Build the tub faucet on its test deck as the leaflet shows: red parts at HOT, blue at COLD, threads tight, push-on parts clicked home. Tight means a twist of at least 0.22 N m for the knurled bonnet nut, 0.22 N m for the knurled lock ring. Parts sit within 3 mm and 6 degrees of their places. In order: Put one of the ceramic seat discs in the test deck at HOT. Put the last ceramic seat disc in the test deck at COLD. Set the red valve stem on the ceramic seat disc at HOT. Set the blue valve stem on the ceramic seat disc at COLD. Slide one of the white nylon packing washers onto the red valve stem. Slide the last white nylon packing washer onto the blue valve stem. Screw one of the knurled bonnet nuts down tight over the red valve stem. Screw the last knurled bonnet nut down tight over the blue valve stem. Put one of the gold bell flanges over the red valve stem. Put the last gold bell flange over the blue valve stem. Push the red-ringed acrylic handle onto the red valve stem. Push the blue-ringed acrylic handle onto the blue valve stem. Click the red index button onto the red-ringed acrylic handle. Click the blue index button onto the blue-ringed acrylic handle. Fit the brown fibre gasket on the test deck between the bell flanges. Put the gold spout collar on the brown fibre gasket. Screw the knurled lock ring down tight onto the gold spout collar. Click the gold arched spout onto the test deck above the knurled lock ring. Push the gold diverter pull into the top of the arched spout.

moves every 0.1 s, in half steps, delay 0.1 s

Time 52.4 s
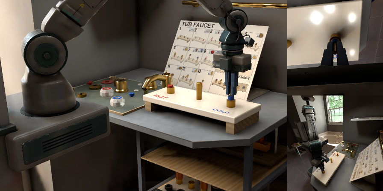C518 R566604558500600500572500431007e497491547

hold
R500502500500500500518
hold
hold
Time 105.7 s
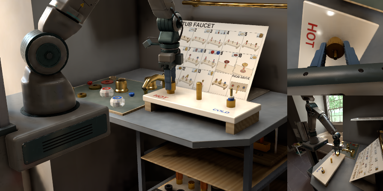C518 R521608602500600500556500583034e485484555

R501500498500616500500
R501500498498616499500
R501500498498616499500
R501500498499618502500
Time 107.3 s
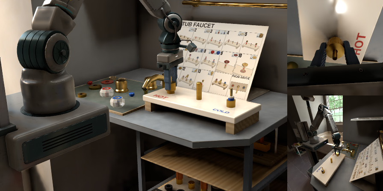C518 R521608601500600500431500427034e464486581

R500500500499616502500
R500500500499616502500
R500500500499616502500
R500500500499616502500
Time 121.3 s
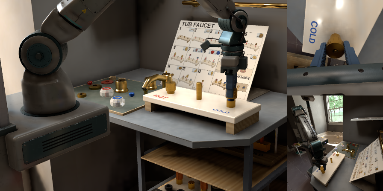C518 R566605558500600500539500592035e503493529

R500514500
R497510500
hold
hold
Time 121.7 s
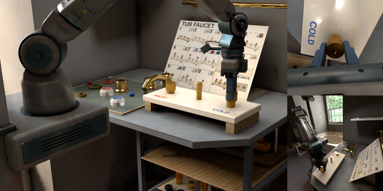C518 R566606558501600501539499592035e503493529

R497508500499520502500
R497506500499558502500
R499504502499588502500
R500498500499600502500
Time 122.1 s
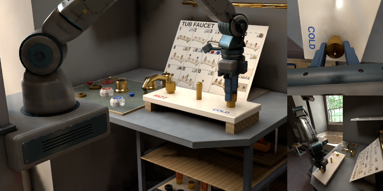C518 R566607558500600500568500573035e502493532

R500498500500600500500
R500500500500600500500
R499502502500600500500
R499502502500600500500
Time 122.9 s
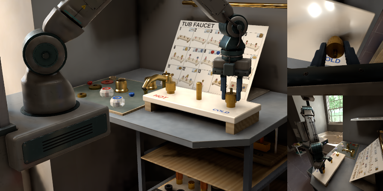C518 R566607558500600500583500444035e499493546

R500504500500600500500
R500504500500600500500
R500504500500600500500
R500504500500600500500
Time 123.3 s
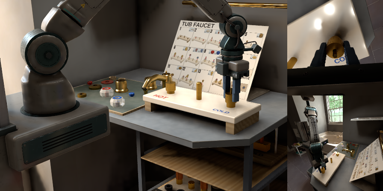C518 R566607558500600500526500404035e497494553

R500502500500600500500
R500502500500600500500
R500504500502600501500
R500504500502600501500
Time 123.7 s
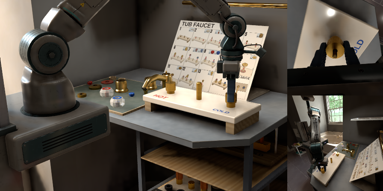C518 R566607558500600500457500410035e496495559

R500504500500600500500
R500504500500598500500
R502502501500598500500
R502504501500600500500
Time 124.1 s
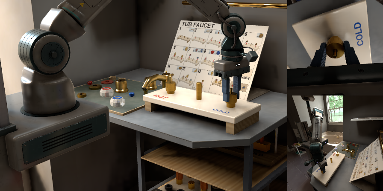C518 R566607558500600500409500458035e494498566

R502502501500600500500
R502502501500600500500
R502504501500600500500
R502504501502600501500
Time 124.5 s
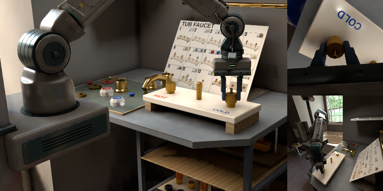C518 R566607558500600500404500528035e493501572

R502504501502596501500
R502502501499564502500
R502502501499528502500
hold
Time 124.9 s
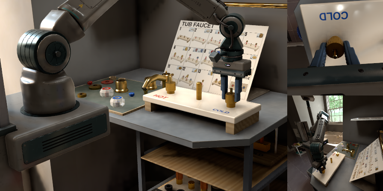C518 R566607558500600500427500568035e492504576

hold
R500500500500500500500
hold
hold
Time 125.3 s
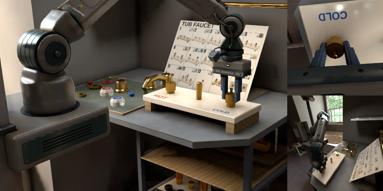C518 R566607558500600500428500569035e492504576

hold
R500500500500498500511
R502502501
R502504501
hold
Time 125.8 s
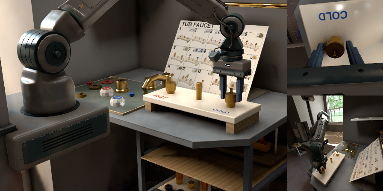C518 R566608558500600500427500568046e492504576

R500502500502498501500
R500500500502466501500
R498500499500422500500
R498500499500392500500
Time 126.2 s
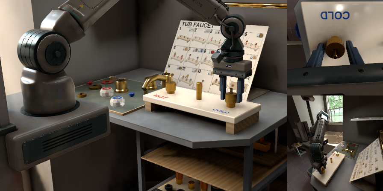C518 R566608558500600500412500548046e493503574

R498498499500384500500
R502498501501384498500
R500498500501384498500
R500500500500382500500
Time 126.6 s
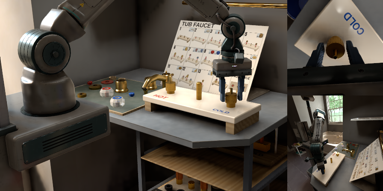C518 R566608558500600500405500469046e494498566

R500500500500382500500
R500500500500384500500
R498498499500384500500
R500500500500382500500
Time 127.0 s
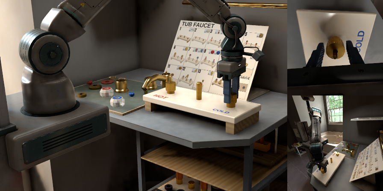C518 R566608558500600500459500409046e496495558

R500500500500382500500
R500500500500384500500
R500500500500384500500
R500500500500384500500
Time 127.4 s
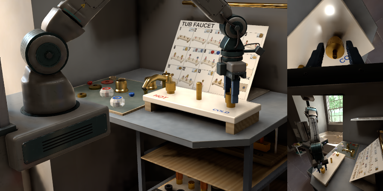C518 R566608558500600500540500408046e498493550

R500500500500384500500
R498500499500384500500
R500500500500384500500
R501498498500382500500
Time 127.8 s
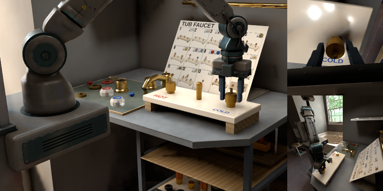C518 R566608558500600499594500467046e500493542

R500498500502382501500
R498500499502384501500e509502466
R500500500501384498500
R500500500501384498500
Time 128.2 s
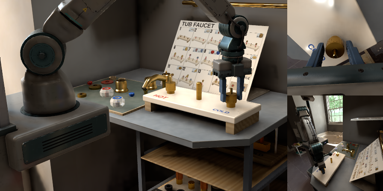C518 R566608558500600500588500547046e502493534

R500500500500384500500
R501500498500402500500
R500500500500430500500
R499500502500462500500
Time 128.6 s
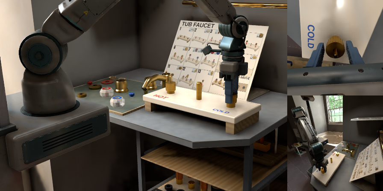C518 R566608558500600500539500592046e504495528

R499500502500484500500
R500500500
R498500499500500500460
R500500500500502500460
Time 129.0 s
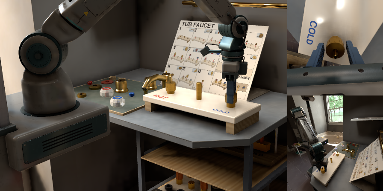C518 R566608558500600500532500595034e504495527

R498500499500502500490
R498500499500500500490
R498500499500500500490
hold
hold
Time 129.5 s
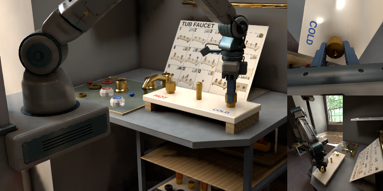C518 R566608558500600500532500595034e504495527

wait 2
R498500499500544500500
R498500499500588500500
R498500499500610500500
R498500499500612500500
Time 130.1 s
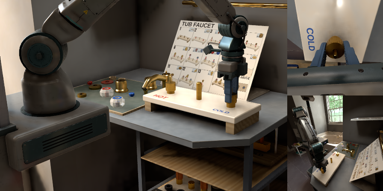C518 R566608558500600500572500569034e503494532

R498500499500614500500
R498500499500614500500
R498500499500612500500
R498500499500612500500
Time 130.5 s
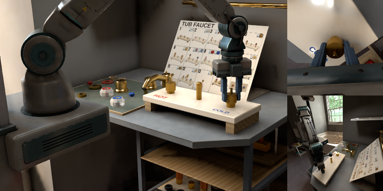C518 R566608558500600500600500497034e501493539

R497500500500612500500
R497500500500612500500
R497500500500612500500
R497500500500614500500
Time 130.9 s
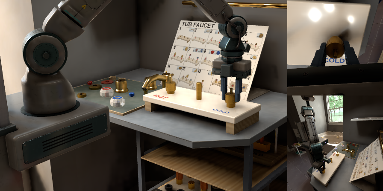C518 R566608558500600500568500427034e499493547

R497500500500614500500
R497500500502612501500
R497502500502612501500
R497502500502612501500
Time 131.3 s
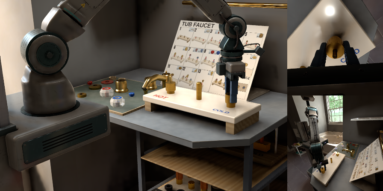C518 R566608558500600500496500400034e497494554

R496502502502612501500
R498502503502612501500
R498502503502612501500
R498502503502612501500
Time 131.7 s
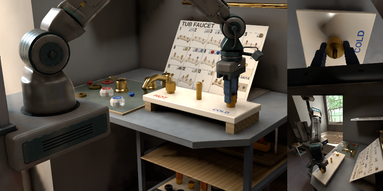C518 R566608558500600500426500432034e495496562

R499502502502612501500e491520544
R499502502502612501500
R499502502500612500500
R499502502502612501500
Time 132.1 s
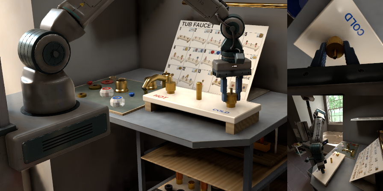C518 R566608558500600500400500505034e493500570

R499502502502612501500
R499502502500604503500
R499502502500568503500
R499502502502528501500
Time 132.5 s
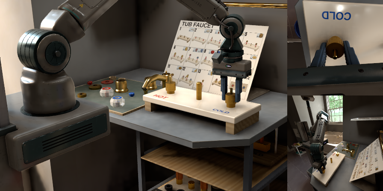C518 R566608558501600500425500566034e492504576

hold
hold
R499502502502500501511
hold
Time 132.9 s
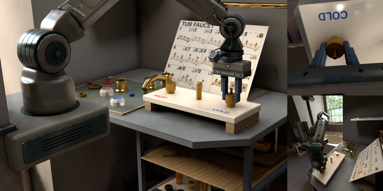C518 R566608558501600500427501568034e492504576

hold
hold
R500498500500492500500
R502498501500454500500
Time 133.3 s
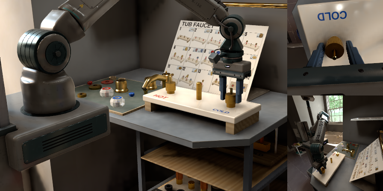C518 R566608558500600500426500567045e492504576

R500500500500410500500
R501500498500388500500
R500498500500384500500
R500498500500382500500
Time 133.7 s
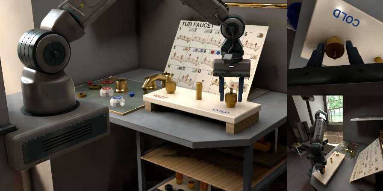C518 R566608558500600500400500504045e494500570

R500500500501382498500
R498500499501384498500
R500500500500384500500
R500500500500382500500
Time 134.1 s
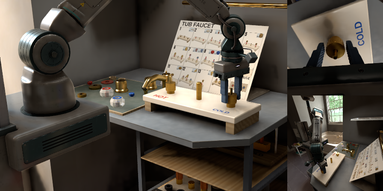C518 R566608558500600500430500429045e496496562

R500500500500382500500
R498498499500384500500
R500498500500384500500
R501500498500384500500
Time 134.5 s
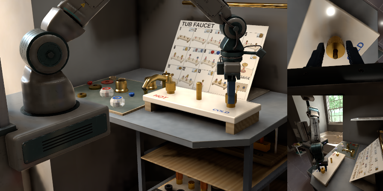C518 R566608558500600500505500400045e498494553

R501500498500384500500
R498500499500384500500
R500500500501382498500e506496466
R500500500500382500500
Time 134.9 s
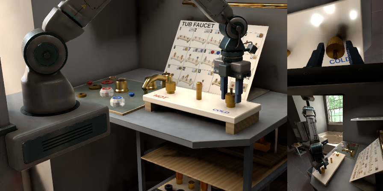C518 R566608558500600500577500436045e500493546

R500500500500384500500
R500498500500384500500
R498500499500384500500
R500500500500384500500
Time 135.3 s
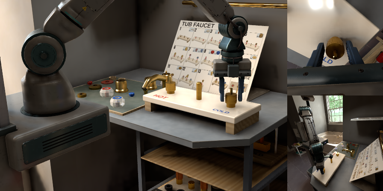C518 R566608558500600500599500514045e501493538

R500500500500384500500
R501500498501382498500
R498500499502388501500
R498500499500410500500
